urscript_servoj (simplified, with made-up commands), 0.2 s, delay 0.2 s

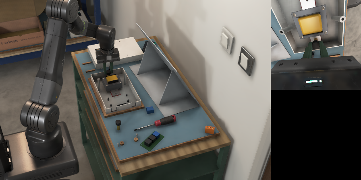R joints -49 44 84 0 52 145, 447 352 82, 0 1 -100, -99 11 0, 21. Torso joints 423. Base. Camera 19 -1194 1370, 26 70 -66, 94 -34 1
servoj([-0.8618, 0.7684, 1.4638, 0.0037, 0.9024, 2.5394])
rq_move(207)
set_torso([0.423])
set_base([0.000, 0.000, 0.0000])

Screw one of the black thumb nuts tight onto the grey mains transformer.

servoj([-0.8624, 0.7679, 1.4648, 0.0009, 0.9026, 2.9250])
rq_move(177)
set_base([0.000, 0.000, -0.0001])
